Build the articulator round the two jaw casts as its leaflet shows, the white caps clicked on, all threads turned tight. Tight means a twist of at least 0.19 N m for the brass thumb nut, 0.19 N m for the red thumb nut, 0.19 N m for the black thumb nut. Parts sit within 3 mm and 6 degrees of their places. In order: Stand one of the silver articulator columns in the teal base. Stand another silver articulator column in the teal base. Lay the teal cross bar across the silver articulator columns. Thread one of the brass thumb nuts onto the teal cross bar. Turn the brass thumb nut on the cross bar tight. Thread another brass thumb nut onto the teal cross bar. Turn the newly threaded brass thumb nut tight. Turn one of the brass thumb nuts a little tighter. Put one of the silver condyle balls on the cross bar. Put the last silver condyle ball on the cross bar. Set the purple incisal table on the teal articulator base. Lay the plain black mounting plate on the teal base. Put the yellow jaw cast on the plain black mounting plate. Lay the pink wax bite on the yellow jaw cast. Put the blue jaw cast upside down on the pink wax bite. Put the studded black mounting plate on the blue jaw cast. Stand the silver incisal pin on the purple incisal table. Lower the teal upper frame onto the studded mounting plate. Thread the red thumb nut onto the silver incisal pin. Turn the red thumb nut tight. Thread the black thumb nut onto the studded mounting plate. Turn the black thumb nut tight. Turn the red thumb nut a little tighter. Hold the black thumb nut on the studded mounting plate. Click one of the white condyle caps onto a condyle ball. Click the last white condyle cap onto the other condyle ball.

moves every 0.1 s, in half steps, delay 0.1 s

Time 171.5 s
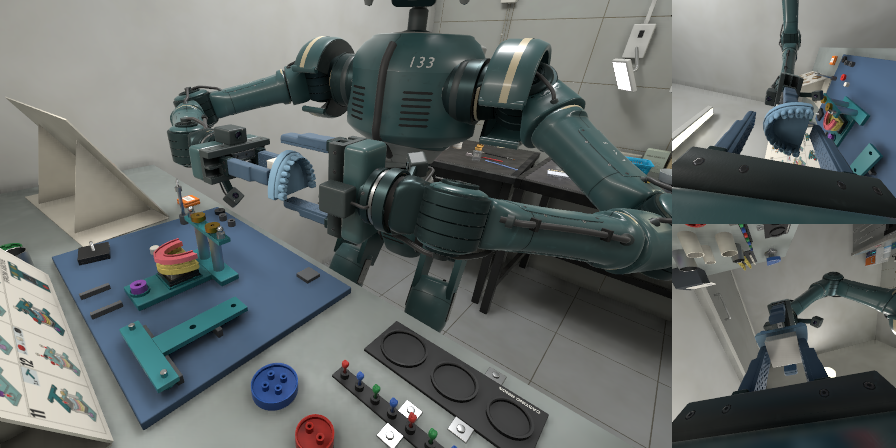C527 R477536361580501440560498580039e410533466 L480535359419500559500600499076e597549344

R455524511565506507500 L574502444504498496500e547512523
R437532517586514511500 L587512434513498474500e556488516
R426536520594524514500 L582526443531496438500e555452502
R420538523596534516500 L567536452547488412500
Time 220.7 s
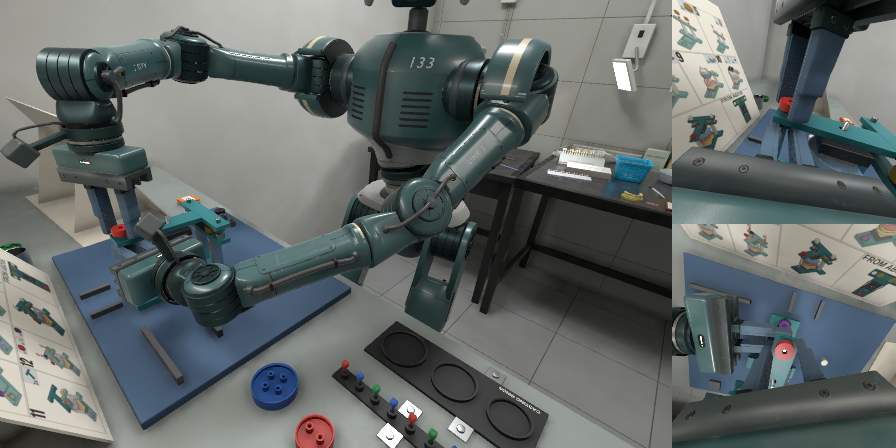C527 R416564364500600499403500525034e419506440 L413571366417505556556500583014e525553367

hold
hold
R500500500500508500500
R500500500500546500500
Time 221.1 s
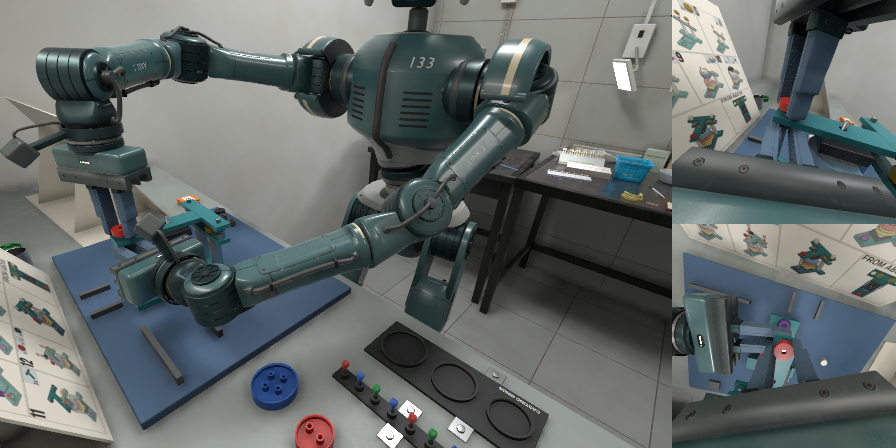C527 R415564364500600499403500525025e418506440 L413571366417504556556500583014e525553367

R500500500500590500500
R500500500500612500500
R500500500500614500500
R500500500500614498500e504486496
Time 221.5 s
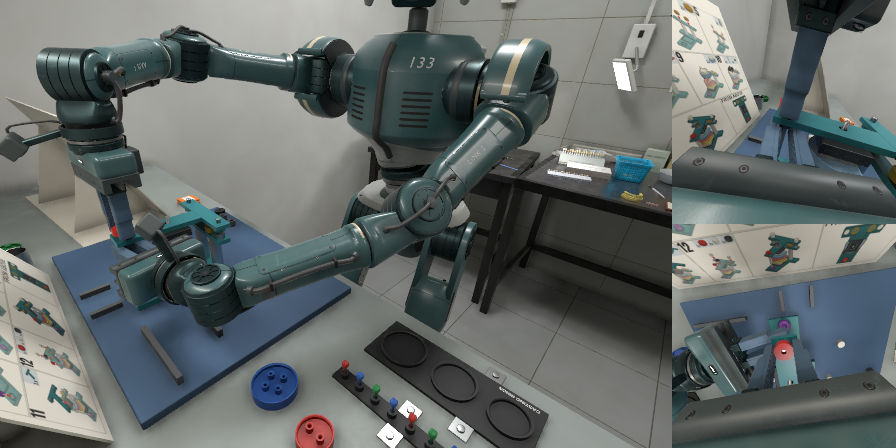C527 R415564364500600499437501578025e419506440 L413571366417504556556500583014e525553367

R500500500500616498500
R500500500500618500500
R500500500500616500500
R500500500500616500500
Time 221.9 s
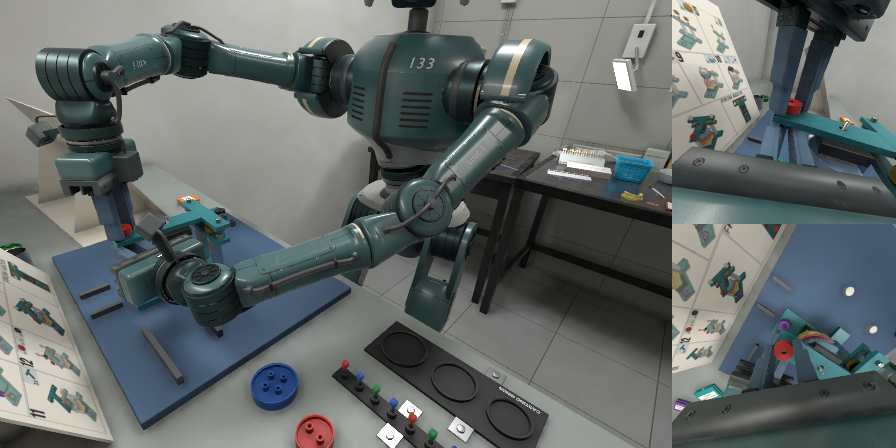C527 R415564364500600499516501599025e419503440 L413571366417505556556500583014e525553367

R500500500500616500500
R500500500502616500500
R500500500500616500500
R500500502500618500500e504484498
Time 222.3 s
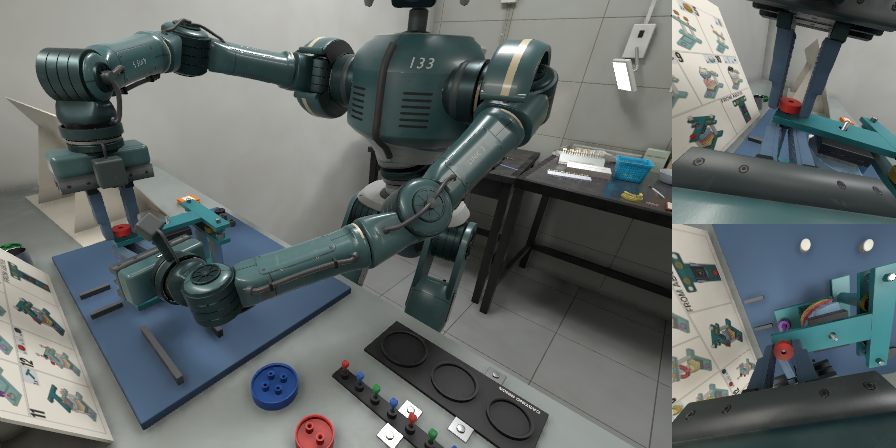C527 R415564364500600499584500554025e420502440 L413571366417504556556500583014e525553367

R500500502500618500500
R502500500500616500500
R502500500500616498500
R502500500500616498500
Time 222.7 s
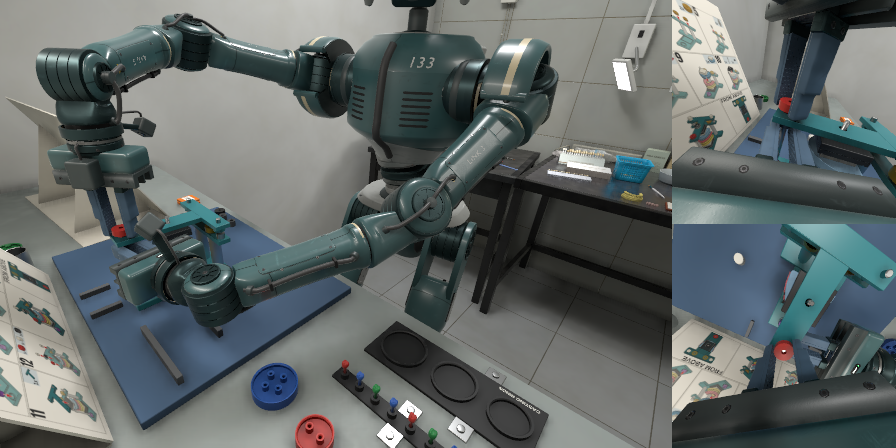C527 R415564364500600499596500473025e420500439 L413571366417504556556500583014e525553367

R500500500500616498500
R502500500500616500500
R502500500500616500500
R502500500500616500500e508484495
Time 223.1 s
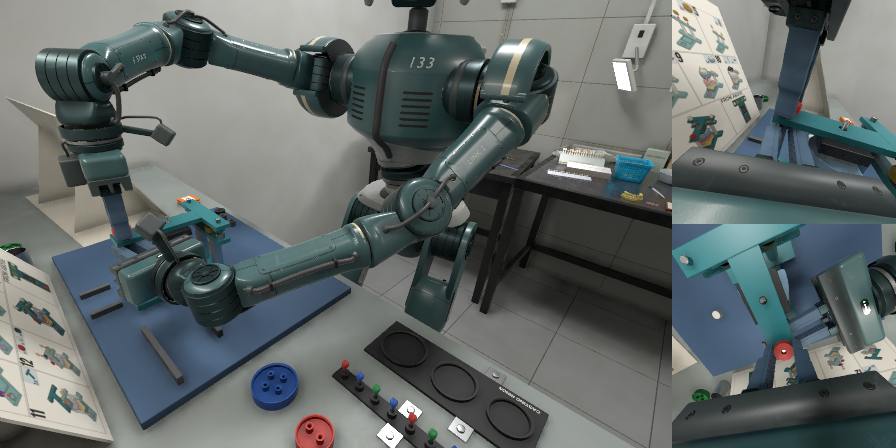C527 R415564364500600499544499410025e421498439 L413571366417504556556500583014e525553367

R502500500500616498500
R502498500500616498500
R500498500500616500500
R500500500500616500500
